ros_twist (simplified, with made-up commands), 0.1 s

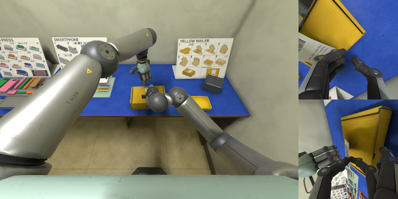R 569 -5 146, 77 13 -62, -62 -1 -78, 0, tips 0 -5 142, 23 82 143, 0 8 146, -23 83 143. L 697 42 129, 2 1 -100, 74 67 2, 14, tips 0 16 145, 23 -15 147, 0 -15 146, -23 -15 146. Base. Head 0 52. Camera 131 0 641, 61 0 -79, 0 -100 0

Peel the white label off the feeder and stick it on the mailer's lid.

right_twist: {linear: {x: 0.002, y: -0.004, z: -0.049}, angular: {x: 0.00, y: 0.00, z: 0.00}}
right_gripper: {position: 0.000}
right_thumb: {thumb_x: 0.000, thumb_y: 0.000, thumb_z: 0.000}
right_index: {index_x: 0.000, index_y: 0.000, index_z: 0.000}
right_middle: {middle_x: 0.000, middle_y: 0.000, middle_z: 0.000}
right_ring: {ring_x: 0.000, ring_y: 0.000, ring_z: 0.000}
left_twist: {linear: {x: 0.007, y: 0.028, z: 0.006}, angular: {x: -0.01, y: 0.09, z: 0.40}}
left_gripper: {position: 0.014}
left_thumb: {thumb_x: 0.000, thumb_y: 0.000, thumb_z: 0.000}
left_index: {index_x: 0.000, index_y: 0.000, index_z: 0.000}
left_middle: {middle_x: 0.000, middle_y: 0.000, middle_z: 0.000}
left_ring: {ring_x: 0.000, ring_y: 0.000, ring_z: 0.000}
cmd_vel: {linear: {x: 0.000, y: 0.000}, angular: {z: 0.00}}
head: {pan: 0.00, tilt: 0.00}
